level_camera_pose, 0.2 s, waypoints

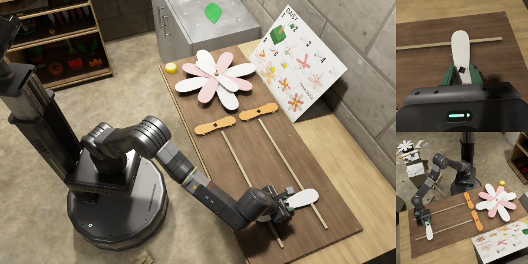R 314 1018 389, 66 71 26, 36 0 -93, 35. Base. Camera 1873, 0 83 56, 100 -1 0
R578755347566571526536500407035 B500500500

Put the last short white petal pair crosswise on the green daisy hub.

R578753347566571526536500407000
